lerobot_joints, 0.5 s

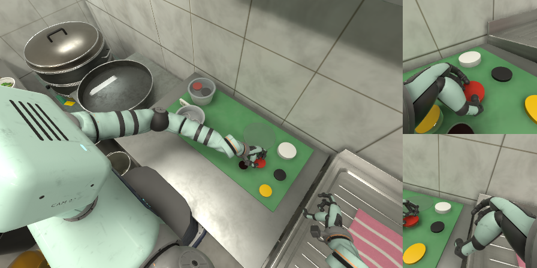R joints 41 107 -72 110 25 10 104, 435 -412 152, 21 56 -80, 97 -17 14, 40, tips 13 3 97, 13 75 97, 5 37 63. L joints 65 3 -73 62 38 -47 108, 500 -207 31, -6 -57 -82, -99 10 -1, 17, tips 15 -19 90, 14 -60 91, 5 -37 63. Torso joints 312. Base. Camera 129 -221 803, 35 34 -87, 66 -75 -3
{"right_j1.pos": 41.0, "right_j2.pos": 106.6, "right_j3.pos": -71.7, "right_j4.pos": 110.3, "right_j5.pos": 25.0, "right_j6.pos": 9.9, "right_j7.pos": 104.5, "right_grip.pos": 50, "right_thumb_x.pos": 12.9, "right_thumb_y.pos": 3.3, "right_thumb_z.pos": 97.5, "right_index_x.pos": 12.8, "right_index_y.pos": 74.9, "right_index_z.pos": 97.2, "right_middle_x.pos": 5.1, "right_middle_y.pos": 36.7, "right_middle_z.pos": 62.5, "left_j1.pos": 65.4, "left_j2.pos": 2.5, "left_j3.pos": -72.8, "left_j4.pos": 62.1, "left_j5.pos": 38.3, "left_j6.pos": -46.6, "left_j7.pos": 107.7, "left_grip.pos": 21, "left_thumb_x.pos": 15.0, "left_thumb_y.pos": -19.0, "left_thumb_z.pos": 90.1, "left_index_x.pos": 14.5, "left_index_y.pos": -59.7, "left_index_z.pos": 90.6, "left_middle_x.pos": 5.1, "left_middle_y.pos": -36.9, "left_middle_z.pos": 62.7, "t1.pos": 312.2, "forward.pos": 0.0, "left.pos": 0.0, "turn_left.pos": 0.0}

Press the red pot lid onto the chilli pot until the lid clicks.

{"right_j1.pos": 41.9, "right_j2.pos": 106.2, "right_j3.pos": -72.6, "right_j4.pos": 109.6, "right_j5.pos": 23.1, "right_j6.pos": 10.2, "right_j7.pos": 106.3, "right_grip.pos": 50, "right_thumb_x.pos": 12.6, "right_thumb_y.pos": 3.3, "right_thumb_z.pos": 97.1, "right_index_x.pos": 12.9, "right_index_y.pos": 74.7, "right_index_z.pos": 97.2, "right_middle_x.pos": 5.1, "right_middle_y.pos": 36.7, "right_middle_z.pos": 62.6, "left_j1.pos": 64.8, "left_j2.pos": 1.0, "left_j3.pos": -73.4, "left_j4.pos": 58.8, "left_j5.pos": 37.4, "left_j6.pos": -44.3, "left_j7.pos": 106.8, "left_grip.pos": 19, "left_thumb_x.pos": 14.0, "left_thumb_y.pos": -21.2, "left_thumb_z.pos": 90.4, "left_index_x.pos": 13.7, "left_index_y.pos": -59.0, "left_index_z.pos": 90.9, "left_middle_x.pos": 5.1, "left_middle_y.pos": -36.9, "left_middle_z.pos": 61.7, "t1.pos": 311.6, "forward.pos": 0.1, "left.pos": 0.0, "turn_left.pos": 0.0}
